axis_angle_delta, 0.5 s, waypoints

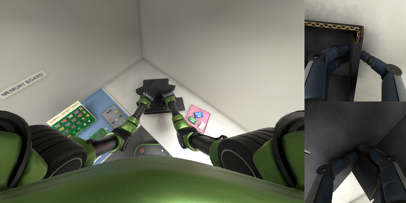R 562 -110 16, 40 28 -87, 44 78 45, 0, tips 0 -3 141, 12 13 147, -12 10 147. L 484 72 30, 6 -12 -99, -7 99 -12, 17, tips 0 16 143, 12 -18 145, -12 -17 146. Base. Head 0 63. Camera 94 1 938, 45 0 -89, 0 -100 0

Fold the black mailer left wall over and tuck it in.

right position: -0.3 0.0 -1.0; rotation: -0.06 0.89 0.46 0.8; gripper: 0.0; thumb: 0.0 0.6 -0.2; index: 0.0 -1.6 -0.6; middle: 0.0 -1.2 -0.5
left position: 0.0 -0.2 -1.2; rotation: 1.00 0.03 0.08 6.1; gripper: 1.2; thumb: 0.0 -0.4 -0.1; index: 0.0 0.5 -0.2; middle: 0.0 0.6 -0.2
base: 0.0 0.0 0.0
head: 0.2 0.0
